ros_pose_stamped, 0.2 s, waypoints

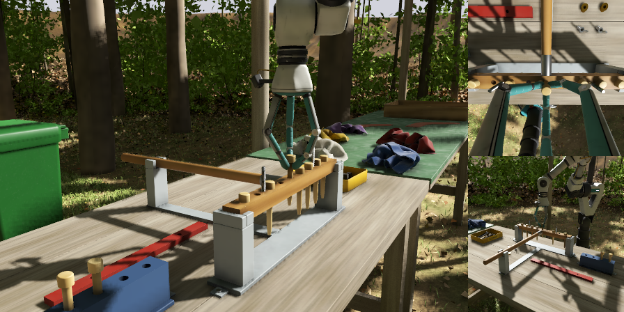R 273 -557 168, 0 1 -100, -99 -14 0, 7, tips 0 -10 198, 9 5 197, -7 5 198. Base. Camera 636 206 369, -29 -93 -21, -95 30 -1
pose: {position: {x: 0.2731, y: -0.5572, z: 0.1678}, orientation: {x: -0.756, y: 0.654, z: 0.002, w: 0.003}}
gripper: {position: 0.0068}
thumb: {thumb_x: 0.0000, thumb_y: -0.0102, thumb_z: 0.1979}
index: {index_x: 0.0091, index_y: 0.0051, index_z: 0.1974}
middle: {middle_x: -0.0074, middle_y: 0.0048, middle_z: 0.1978}
base: {forward: 0.0000, left: 0.0000, turn_left: 0.000}

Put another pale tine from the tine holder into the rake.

pose: {position: {x: 0.2748, y: -0.5564, z: 0.1503}, orientation: {x: -0.757, y: 0.654, z: -0.001, w: 0.003}}
gripper: {position: 0.0000}
thumb: {thumb_x: 0.0000, thumb_y: -0.0005, thumb_z: 0.1948}
index: {index_x: -0.0056, index_y: -0.0025, index_z: 0.1914}
middle: {middle_x: 0.0066, middle_y: -0.0032, middle_z: 0.1923}
